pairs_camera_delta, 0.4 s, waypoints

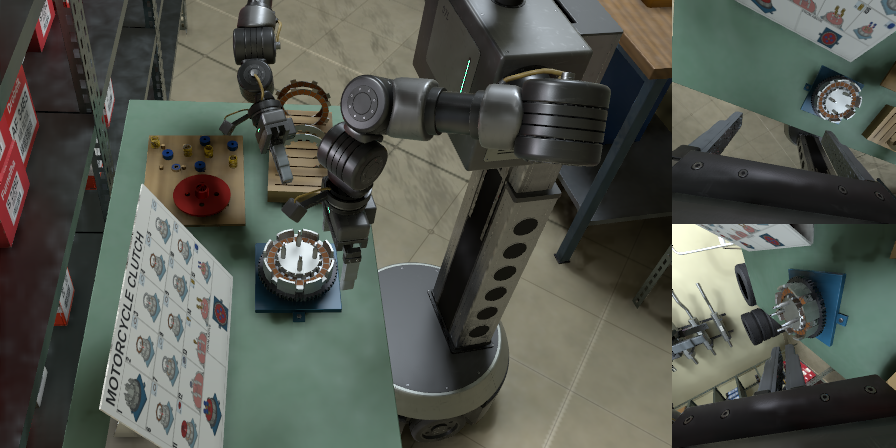R -99 -95 1403, 31 94 -17, -21 24 95, 6. L 3 45 1117, -9 66 74, -23 -74 63, 110. Camera 1151, 9 -66 -74

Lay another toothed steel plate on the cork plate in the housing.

R: position x=+24 y=-85 z=+25 rotation rx=+29.5 ry=+1.6 rz=+13.3 grip=+2 | L: position x=+1 y=+0 z=-1 rotation rx=+0.0 ry=-0.3 rz=-0.2
